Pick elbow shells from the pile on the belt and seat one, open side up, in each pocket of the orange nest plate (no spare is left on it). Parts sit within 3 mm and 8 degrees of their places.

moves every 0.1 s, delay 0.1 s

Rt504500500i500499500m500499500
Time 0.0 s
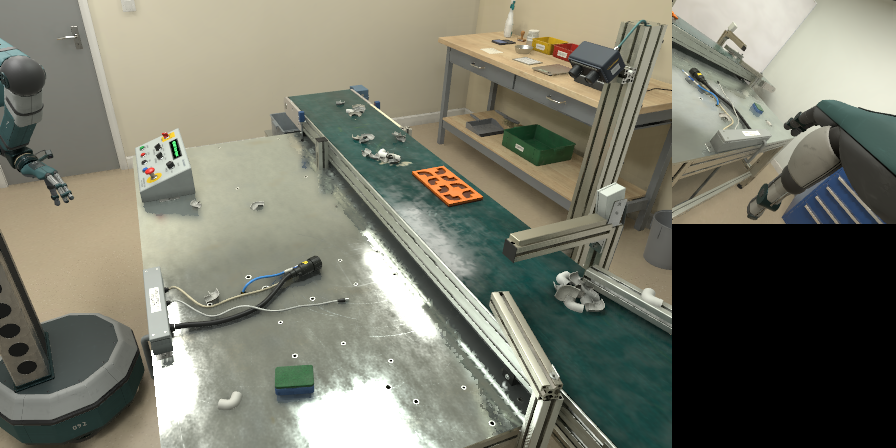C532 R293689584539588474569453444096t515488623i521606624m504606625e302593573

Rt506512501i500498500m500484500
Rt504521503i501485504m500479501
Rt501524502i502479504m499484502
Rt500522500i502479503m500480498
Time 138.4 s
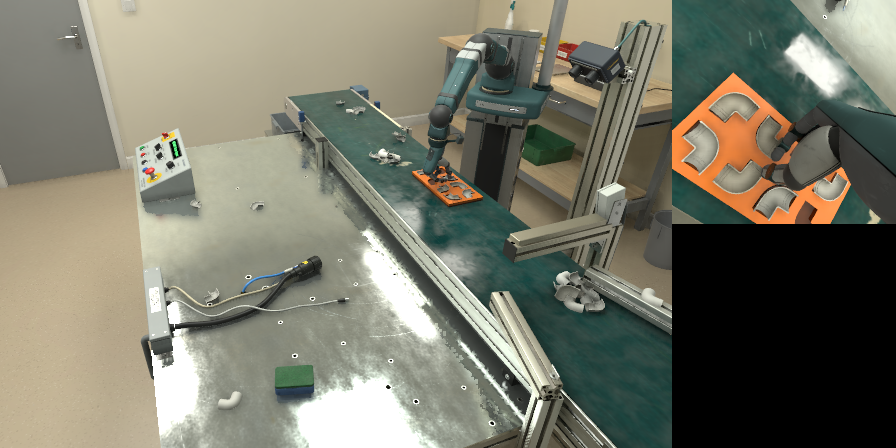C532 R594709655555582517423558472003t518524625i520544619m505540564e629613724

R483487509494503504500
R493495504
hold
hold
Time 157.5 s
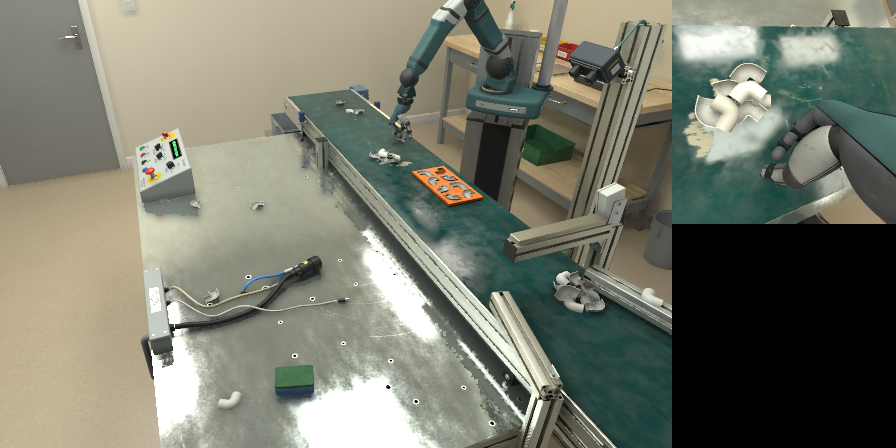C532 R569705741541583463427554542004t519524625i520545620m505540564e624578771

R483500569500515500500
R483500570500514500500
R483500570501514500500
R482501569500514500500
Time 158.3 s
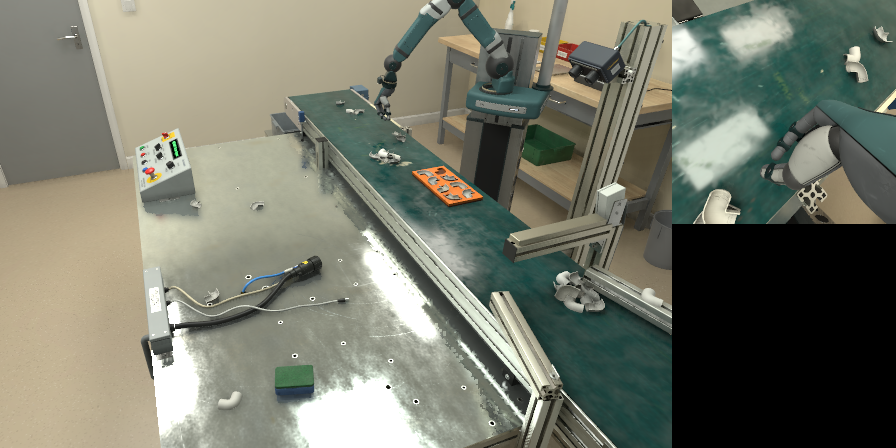C532 R554705796523584451450554568004t519524625i520545620m505540564e618580796

R482501569500512500500
R482500568501510501500
R482500568501509501500
R483500568501509500500
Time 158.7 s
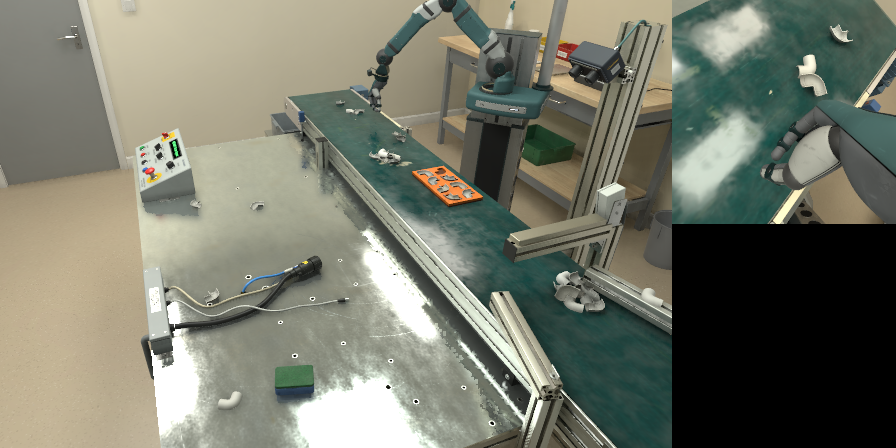C532 R546705823515584448461553575004t519524625i520545620m505540564e615585808

R483501568500509500500
R483501567501508500500
R483500563501506500500
R487500551501505501500
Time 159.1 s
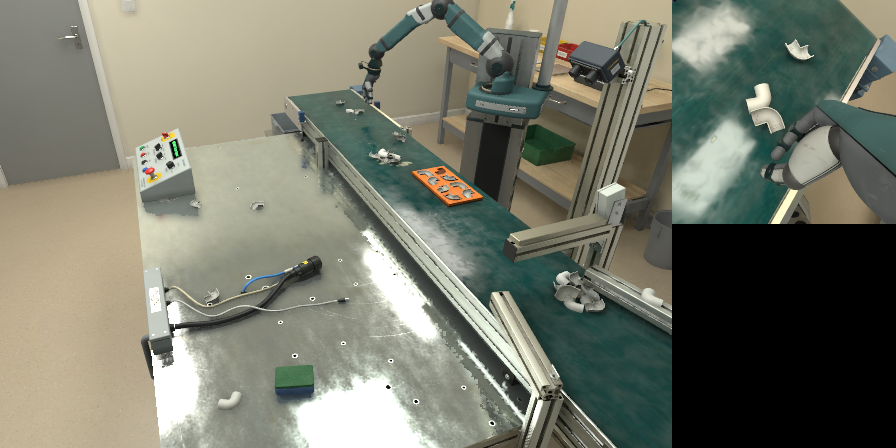C532 R538705850509584447471553579004t519524625i520545620m505540564e611594821

R491500535
R496500517
R498500505500501500500
hold
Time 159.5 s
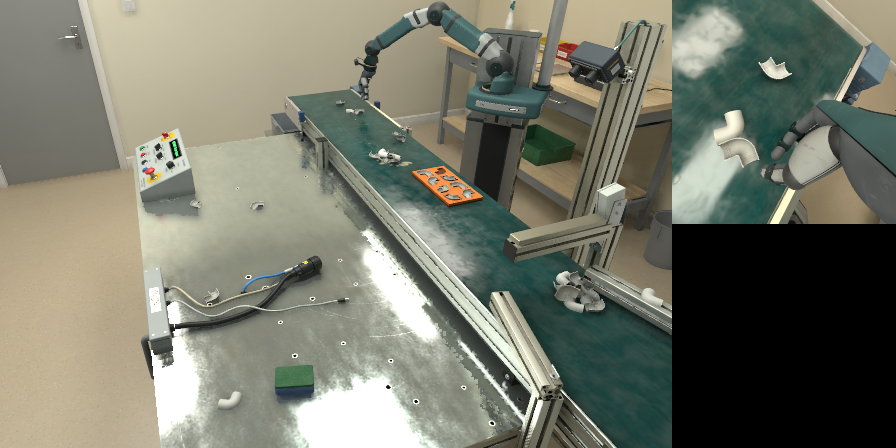C532 R535705863507585447473553581004t519524625i520545620m505540564e609602828

R500500500
R499501500
R494505499499499498500
R487510498497499496500
R480516497496499494500
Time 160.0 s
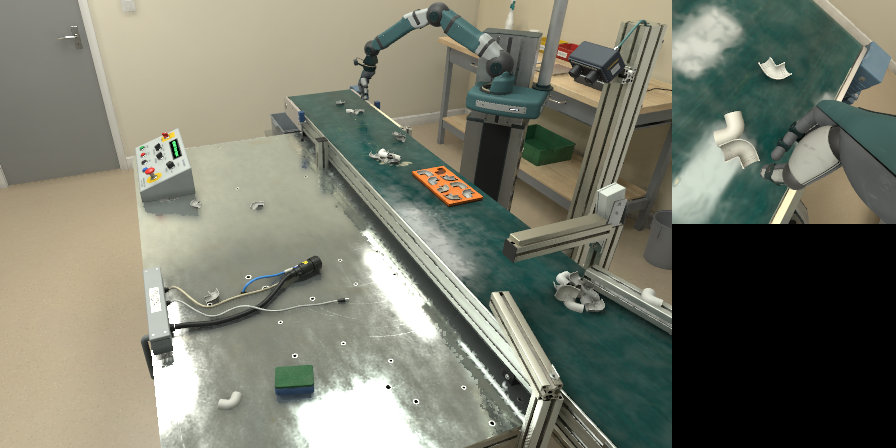C532 R534706863508584447474553580004t519524625i520545620m505540564e608604829

R478519496496499493500
R485520497497499495500
R493518498
R498515499
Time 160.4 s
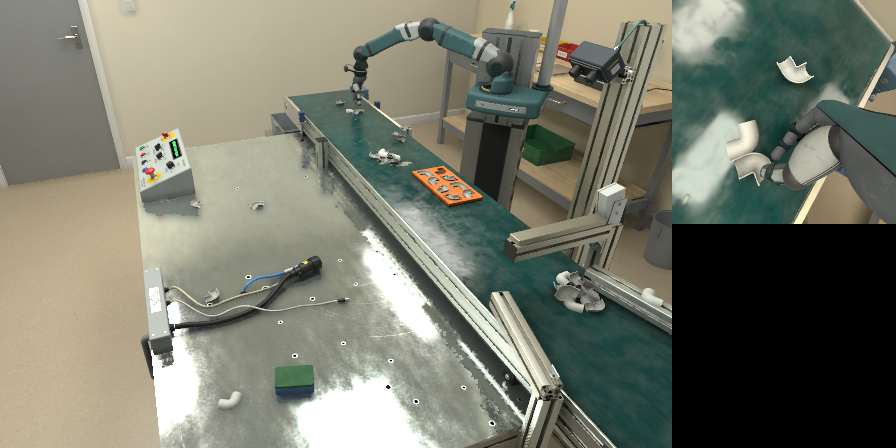C532 R527713861516580442478560577004t519524625i520545620m505540564e600620830

R500513498500500500500
R500510498
R500505498500499500500
R500501498
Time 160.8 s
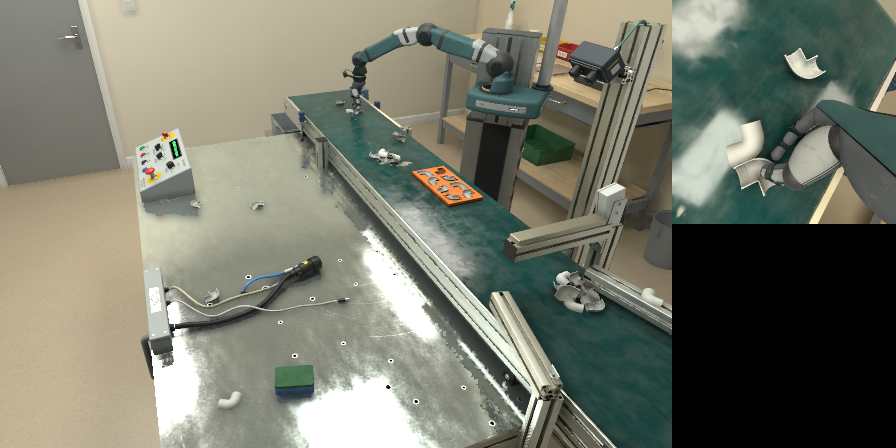C532 R526719861516580442478560577004t519524625i520545620m505540564e599624830

Ri500501500
Ri500502501
hold
Rt501505500i501503501
Rt500505500
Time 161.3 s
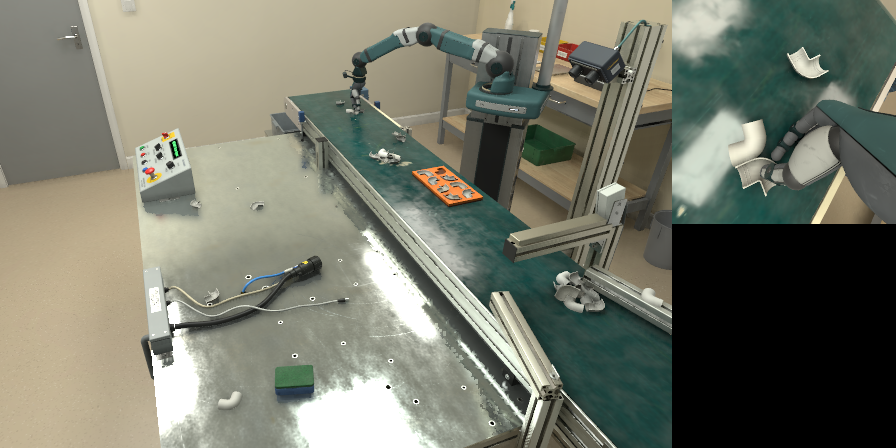C532 R526719860517580442477560577004t519524625i520545619m505540564e599624830

Rt500505500
Rt500506500
Rt500506500i500503502
Rt500507499i500503501
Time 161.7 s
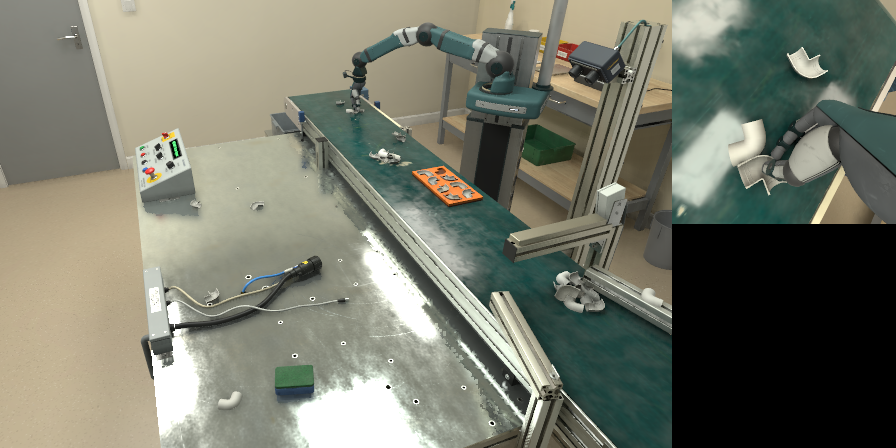C532 R526719860517580442477560577000t520529625i521545619m505540564e599623830

Rt500509498
Rt501508498
Rt502506499
hold
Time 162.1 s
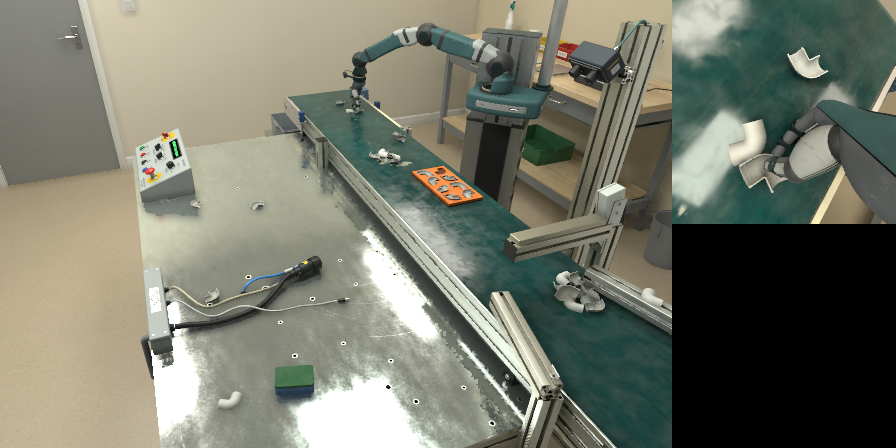C532 R526719860517580442477560577000t520534625i520546619m505540564e599623830

hold
R500498501
R500493500
R500483500
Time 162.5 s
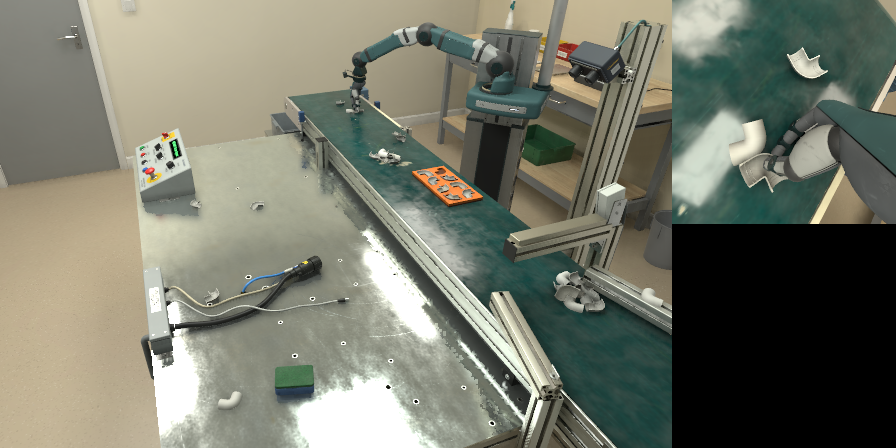C532 R526718860517580442477560577000t520534625i521548620m505540564e599623830

R501474499
R503469494500497500500
R505470488500494500500
R505478483500492500500
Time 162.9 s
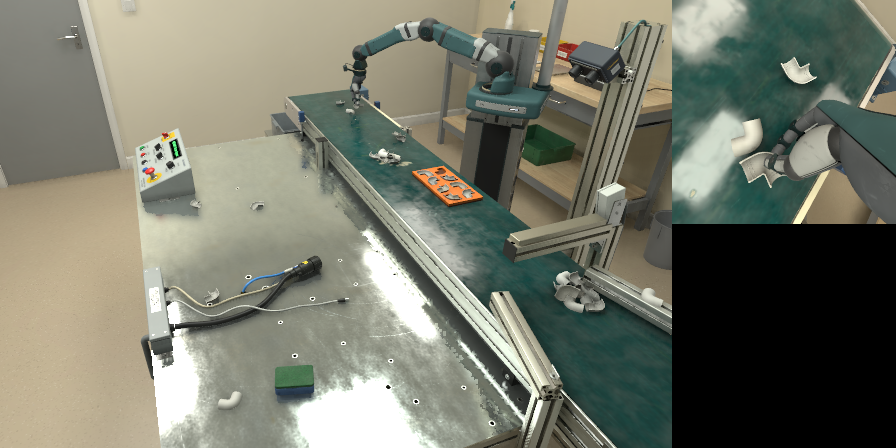C532 R527709859517580443476560576000t521536625i521549620m505540564e601617829

R505488483500493500500
R504495490500495500500
hold
hold
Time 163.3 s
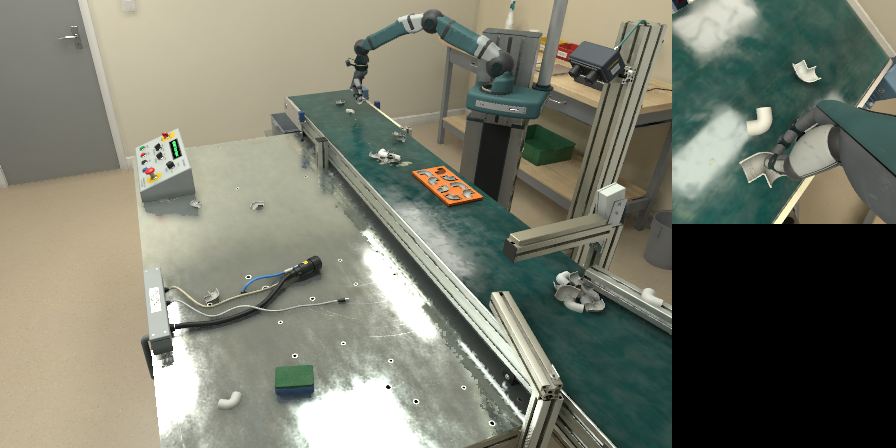C532 R529703853522580445469560574000t521536625i521549620m505540564e603609825

R500500500
R500500498
R503500489500495500500
R507500478500490500500
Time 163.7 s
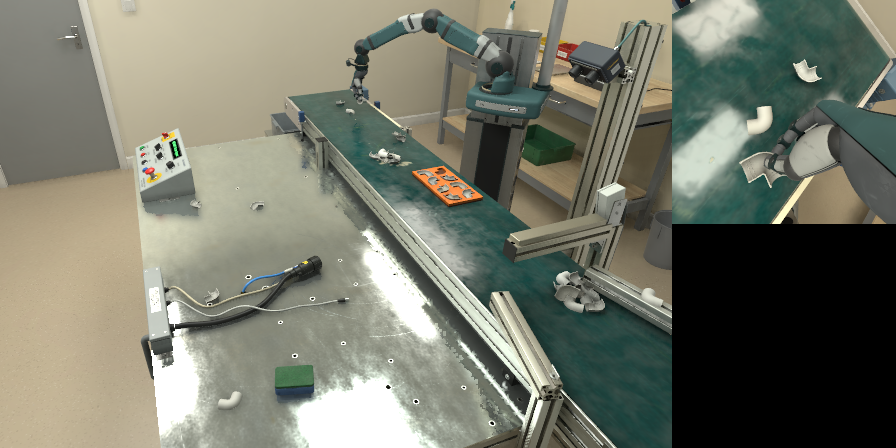C532 R529703853523580445468560574000t521536625i521549620m505540564e603609825

R512500461500482500500
R516499448501475501500
R519499439501471501500
R520499437501469501500
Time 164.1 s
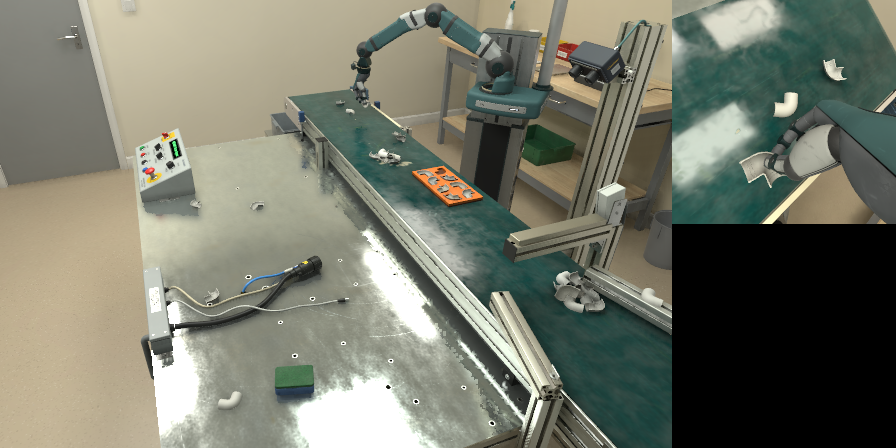C532 R534703839534581452451559565000t521536625i521549620m505540564e605600818

R520500437501468501500
R520500437501468500500
R521500435501467500500
R521499435501466500500
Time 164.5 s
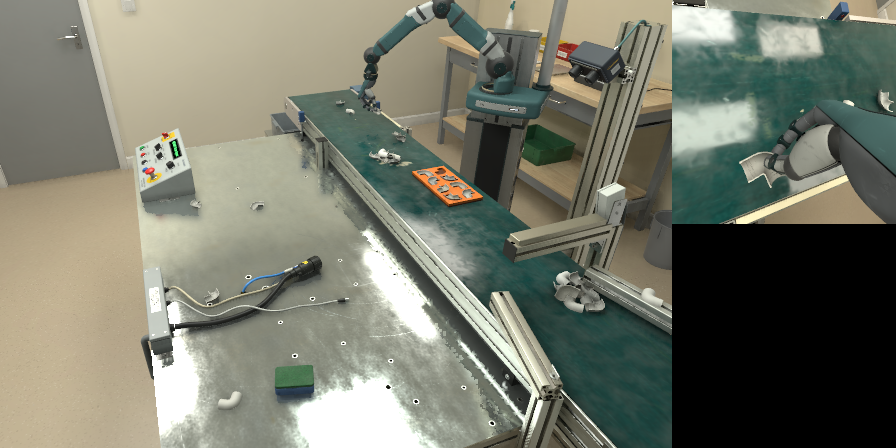C532 R543703814550582473427557537000t521536625i521549620m505540564e609590805

R521499434501465501500
R522499434501464501500
R523500433501463501500
R523500433501463501500
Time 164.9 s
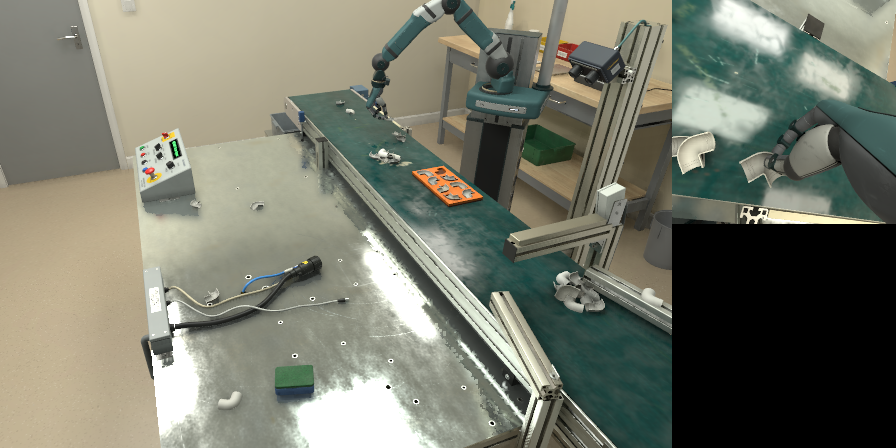C532 R553703788556583502417556498000t521536625i521549620m505540564e613584791

R524500432501462501500
R525500432501462501500
R526500432501462501500
R527500433501462501500
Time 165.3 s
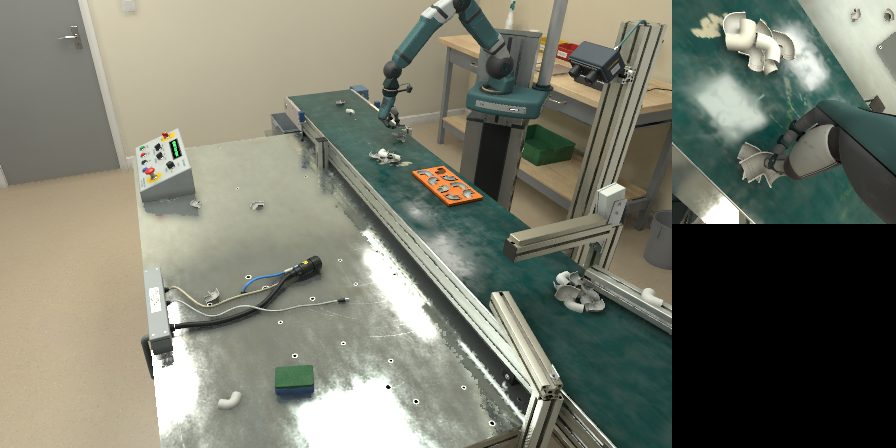C532 R563703762545584531429555456000t521536625i521549620m505540564e618580777

R528500433501461501500
R529500433501461502500
R529500433501461502500
R530500434501462502500
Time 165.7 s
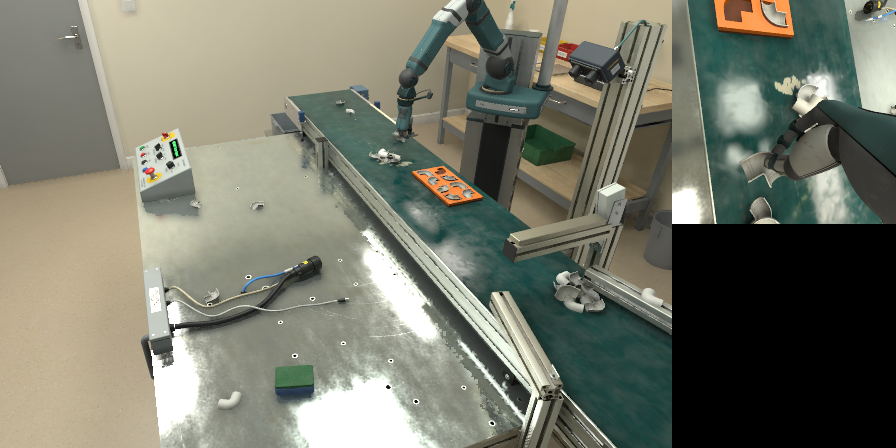C532 R573703736519584551462554425000t521536625i521549620m505540564e624580764

R530500435501463502500
R530501437500463502500
R530500437500464502500
R531500438500464502500
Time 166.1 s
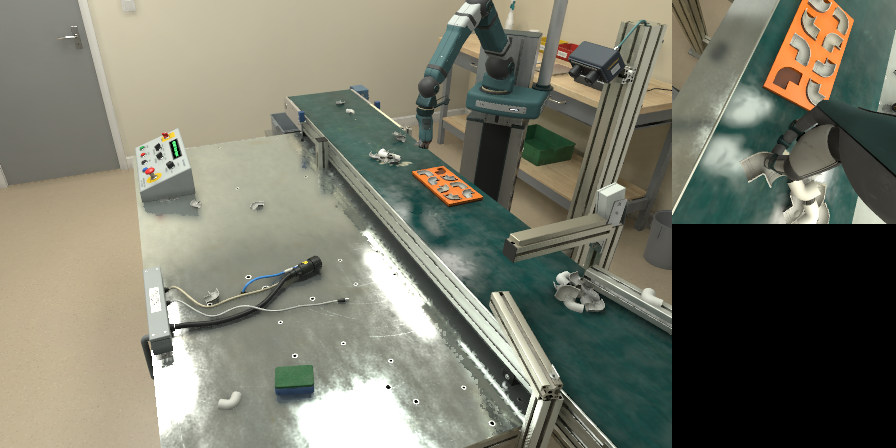C532 R584703711488583554505555417000t521536625i521549620m505540564e631582751

R530500439500466502500
R529501443500468502500
R523501455500475502500
R516501469500483502500
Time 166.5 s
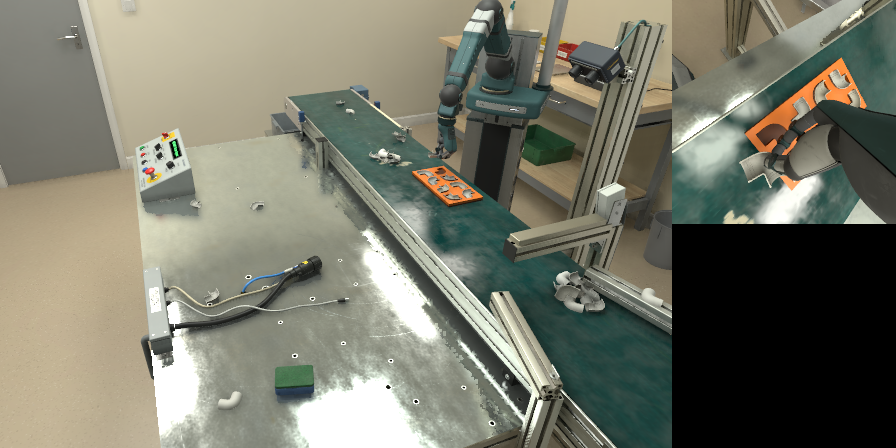C532 R596703686461582542542556429000t521536625i521549620m505540564e638586740

R508500484499492501500
hold
R500499499500500500500
hold
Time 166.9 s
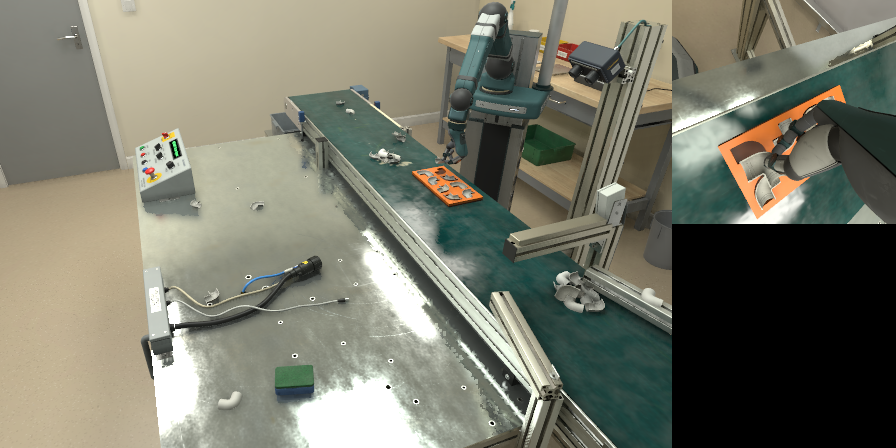C532 R600703678454581535551557436000t521536625i521549620m505540564e640589736

hold
R502508501503499498500
R503516503506498497500
R504521503507498496500
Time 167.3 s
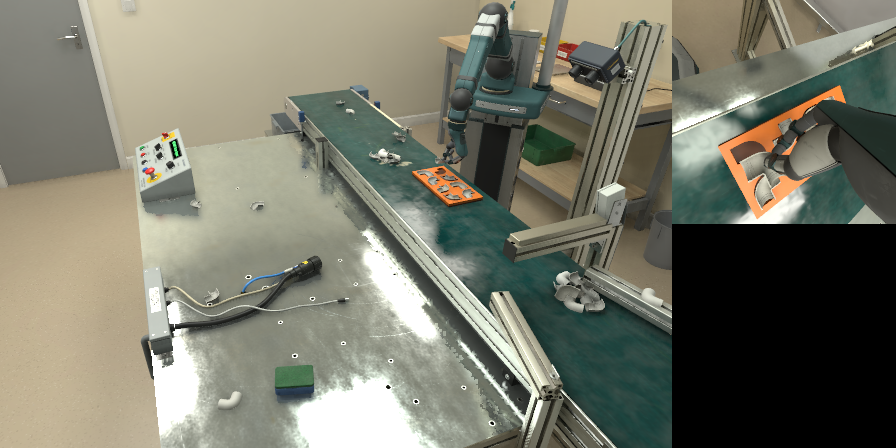C532 R600704678454581536552557437000t521536625i521549620m505540564e640589735

R504521503507498496500
R503518502
R501514501
R500509500
